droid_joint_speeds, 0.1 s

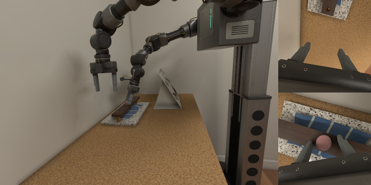R joints 77 -1 -117 65 -44 -18 136, 622 -5 81, 38 13 -92, 34 -94 0, 69. L joints 98 18 -128 59 -62 23 36, 657 282 228, 1 1 -100, -99 16 -1, 78. Torso joints 876. Base. Camera 428 906 339, 12 -97 -21, -99 -11 -8

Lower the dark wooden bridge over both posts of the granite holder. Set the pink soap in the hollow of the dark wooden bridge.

[0.04, 0.03, 0.02, 0.09, -0.04, -0.02, 0.04, 0.37, 0.00, 0.00, 0.00, 0.01, 0.00, -0.01, 0.01, 0.29, 0.001, 0.000, 0.000, 0.00]
